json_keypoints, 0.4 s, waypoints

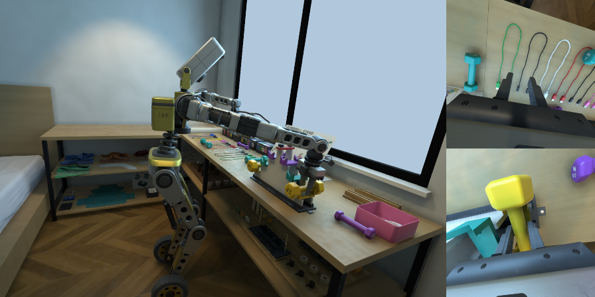R 519 -475 84, -2 12 -99, 16 -98 -12, 29. L 421 270 180, 0 0 -100, -20 98 0, 32. Base. Camera -77 -1226 471, 27 93 -25, 96 -26 8
{"right": {"points": [520.9, -488.7, 203.5, 514.9, -450.4, 87.3, 522.7, -498.8, 81.4]}, "left": {"points": [421.1, 270.2, 299.8, 415.9, 295.8, 179.8, 426.3, 244.4, 179.8]}, "base": [0.0, 0.0, 0.000]}

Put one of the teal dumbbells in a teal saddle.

{"right": {"points": [519.9, -488.0, 204.4, 512.9, -444.8, 88.8, 522.3, -503.3, 81.8]}, "left": {"points": [420.5, 270.7, 299.8, 415.5, 296.3, 179.8, 425.8, 244.9, 179.8]}}
